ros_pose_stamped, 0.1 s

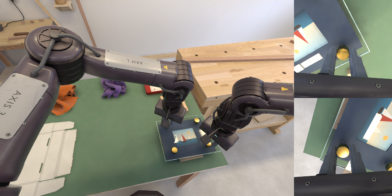R 356 -236 65, 0 0 -100, 76 65 0, 21. L 438 -76 65, 0 0 -100, 41 91 0, 22. Base. Head 2 50. Camera 133 0 603, 64 2 -77, 4 -100 0
right_pose: {position: {x: 0.3562, y: -0.2364, z: 0.0645}, orientation: {x: -0.416, y: -0.909, z: 0.000, w: 0.002}}
right_gripper: {position: 0.0215}
left_pose: {position: {x: 0.4378, y: -0.0763, z: 0.0654}, orientation: {x: -0.208, y: -0.978, z: -0.002, w: 0.001}}
left_gripper: {position: 0.0219}
base: {forward: 0.0000, left: 0.0000, turn_left: 0.000}
head: {pan: 0.036, tilt: 0.872}

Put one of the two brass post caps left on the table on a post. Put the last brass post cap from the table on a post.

right_pose: {position: {x: 0.3556, y: -0.2361, z: 0.0613}, orientation: {x: -0.416, y: -0.909, z: -0.001, w: 0.001}}
right_gripper: {position: 0.0000}
left_pose: {position: {x: 0.4373, y: -0.0762, z: 0.0610}, orientation: {x: -0.209, y: -0.978, z: -0.002, w: 0.000}}
left_gripper: {position: 0.0000}
